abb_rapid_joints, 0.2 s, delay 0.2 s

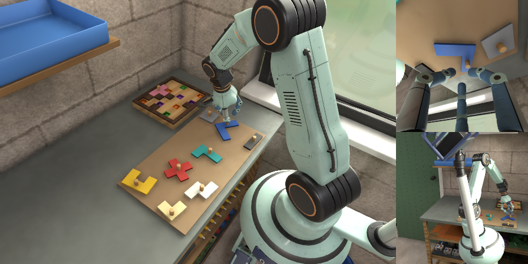R joints 120 31 114 -16 41 49, -325 -355 84, -29 16 -94, -89 -41 21, 28, tips 0 -22 147, 19 11 146, -19 11 146. Torso joints 196. Base. Camera 430 -88 737, -64 -33 -69, -51 86 7
MoveAbsJ [119.8,30.9,114.0,-15.8,41.0,49.0], vmax, fine, tool0;
g_MoveTo 28.3;
Set_thumb [0.0,-22.3,146.7];
Set_index [19.1,11.0,146.2];
Set_middle [-19.3,10.8,146.2];
Set_torso [195.5];
Set_base [0.0,0.0,0.0];

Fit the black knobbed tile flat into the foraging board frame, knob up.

MoveAbsJ [122.1,26.0,128.5,-28.4,37.0,58.7], vmax, fine, tool0;
g_MoveTo 28.2;
Set_thumb [0.0,-22.4,146.7];
Set_index [19.2,11.0,146.1];
Set_middle [-20.1,10.9,146.1];
Set_base [0.2,0.2,0.0];
